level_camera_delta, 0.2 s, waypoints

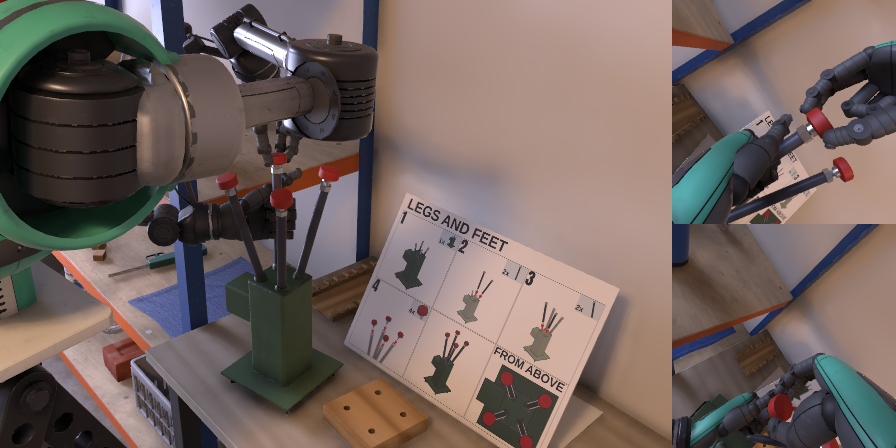R -89 505 1144, 0 98 -21, 52 18 84, 25, tips 14 27 124, 23 66 125, 6 67 125, -10 42 57, -22 41 51. L -43 580 1096, 87 -15 -47, -49 -19 -85, 0, tips 64 -98 78, 23 -43 56, 5 -45 53, -12 -44 53, -28 -41 60. Base. Camera 897, 1 48 88, 100 -1 0

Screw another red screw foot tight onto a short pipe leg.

R500499500501551488501t500499500i500500500m500500501r500500500l501499500 L499501499501499502500t501503502i500498500m500498500r500499498l500500499 B500500500
